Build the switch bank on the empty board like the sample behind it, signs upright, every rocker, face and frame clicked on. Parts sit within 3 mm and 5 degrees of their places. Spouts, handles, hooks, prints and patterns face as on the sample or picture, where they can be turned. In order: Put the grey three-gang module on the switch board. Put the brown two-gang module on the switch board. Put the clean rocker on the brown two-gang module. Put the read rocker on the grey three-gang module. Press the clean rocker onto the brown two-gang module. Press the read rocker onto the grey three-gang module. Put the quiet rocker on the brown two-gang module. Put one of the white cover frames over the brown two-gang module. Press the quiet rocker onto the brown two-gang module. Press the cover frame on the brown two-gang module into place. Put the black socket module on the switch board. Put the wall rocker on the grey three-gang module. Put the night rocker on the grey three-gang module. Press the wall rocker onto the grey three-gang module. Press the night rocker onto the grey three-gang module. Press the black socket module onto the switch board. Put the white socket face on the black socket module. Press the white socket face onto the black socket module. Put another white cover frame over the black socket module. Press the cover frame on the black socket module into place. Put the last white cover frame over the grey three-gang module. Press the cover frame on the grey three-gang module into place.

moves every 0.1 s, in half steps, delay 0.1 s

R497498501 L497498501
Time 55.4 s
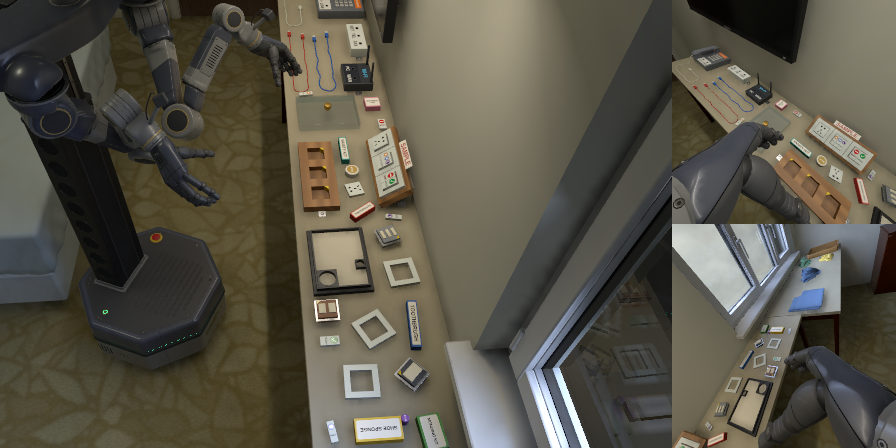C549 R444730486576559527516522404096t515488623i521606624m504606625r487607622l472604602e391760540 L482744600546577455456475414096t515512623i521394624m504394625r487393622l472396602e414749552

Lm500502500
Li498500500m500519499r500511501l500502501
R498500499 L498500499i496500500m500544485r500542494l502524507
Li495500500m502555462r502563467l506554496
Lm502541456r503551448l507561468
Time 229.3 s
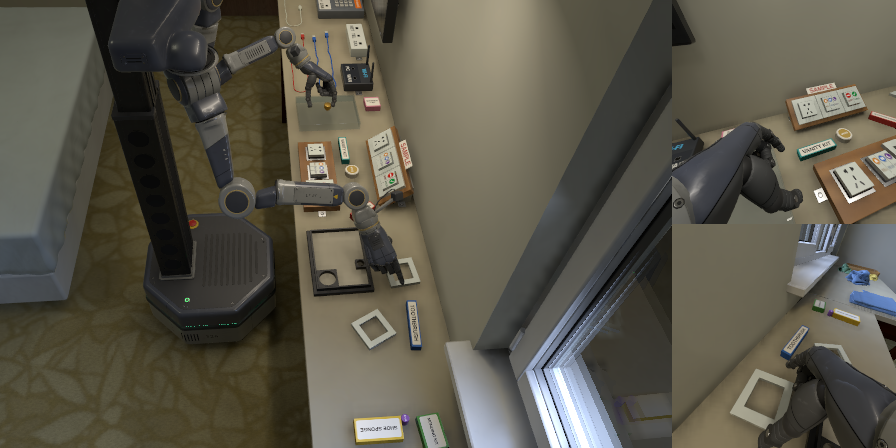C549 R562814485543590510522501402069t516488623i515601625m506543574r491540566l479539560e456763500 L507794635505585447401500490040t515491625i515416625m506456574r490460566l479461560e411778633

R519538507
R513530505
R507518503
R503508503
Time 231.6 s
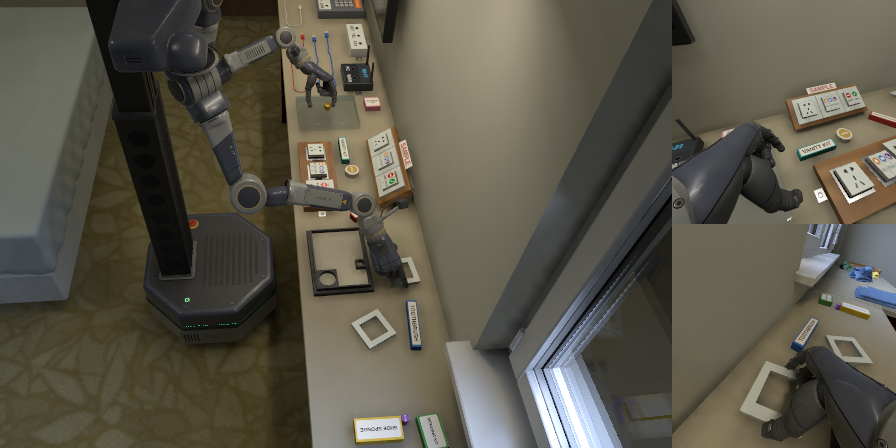C549 R566820486543590509521500402055t515499625i515594626m506544565r490541558l479540552e460762502 L508794635505585447401500490040t515491625i515416625m506456574r490460566l479461560e411778633

R489460517500494500500
R478450535500486500500t501518501m500501499r499501499l500501499e472508489
R468446556500478500500e460514491
R460450572500474500500e452520501
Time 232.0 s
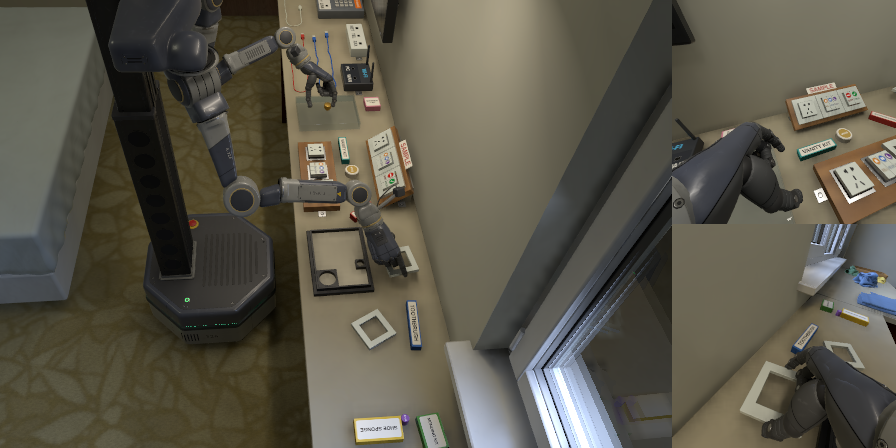C549 R562811494542590513531500405056t515499625i515594626m506544563r490542556l478542551e454765500 L508794635505585447401500490040t515491625i515416625m506456574r490460566l479461560e411778633

R453460585500468500500e449524511
R450470592500466500500e447524516
R449482596500464500500e448524523
R449492596500464500500e449522528
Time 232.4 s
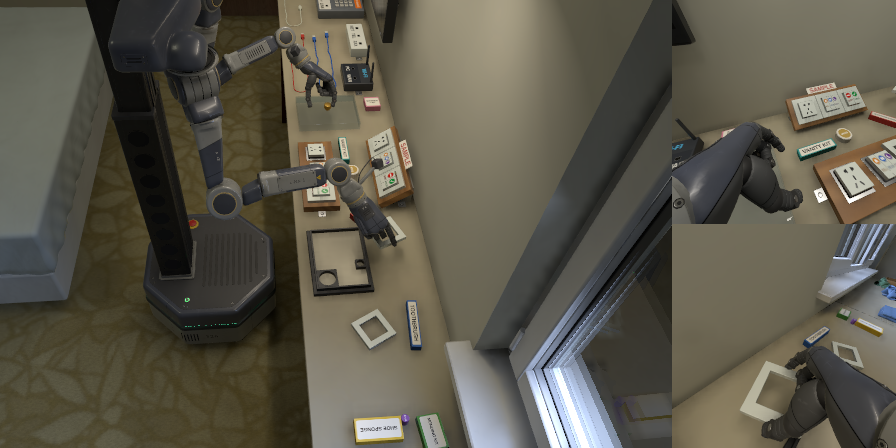C549 R551804514537590523553499415056t515499625i515594626m506545563r490542556l478542551e442770504 L507794635505585447401500490040t515491625i515416625m506456574r490460566l479461560e411778633

R447496595502464501500e450520530
R447496595502464501500e452518531
R448498598500464500500e457514529
R448498598500464500500e462508520
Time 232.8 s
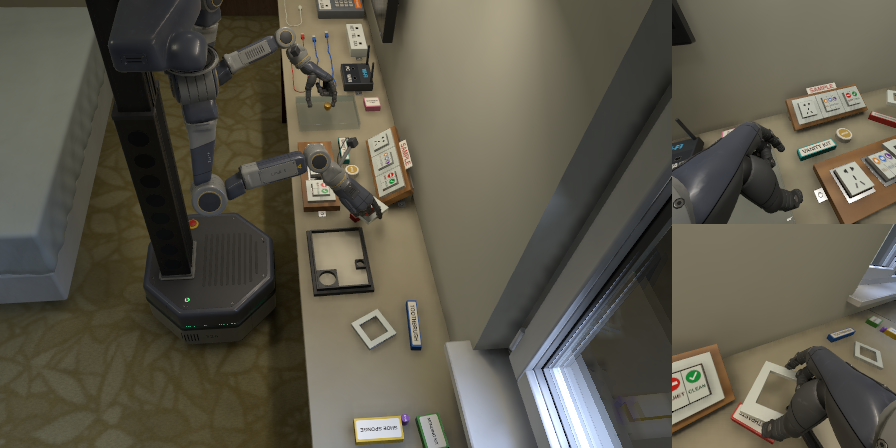C549 R540804536529590532574500433056t515499625i515594626m506545563r490542556l478542551e432774511 L507794635505585447401500490040t515491625i515416625m506456574r490460566l479461560e411778633

R447498595502464501500e471502502
R447500595502464501500e482496485
R446500597500462500500
R446500597500462500500t502518501i500481501r500501499
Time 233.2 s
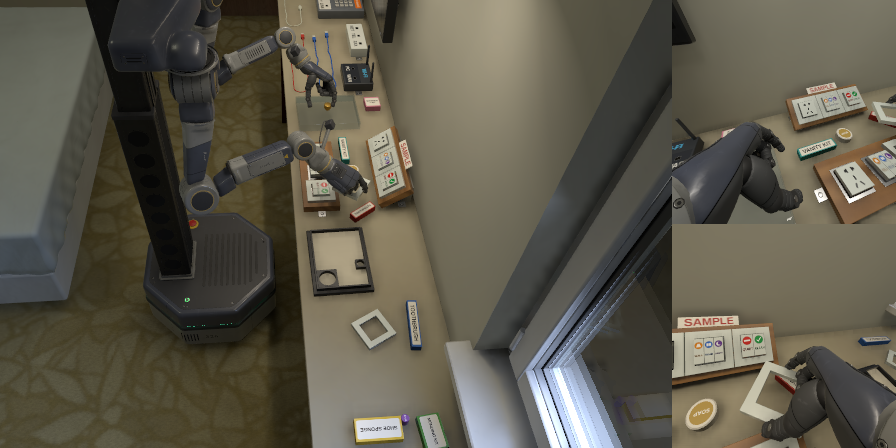C549 R528804557519590539590500456056t515499625i515594626m506545563r490542556l478542551e427774510 L507794635505585447401500490040t515491625i515416625m506456574r490460566l479461560e411778633

R446500597502464501500
R448500598502464501500
R449500594500464500500
R452502589500466500500
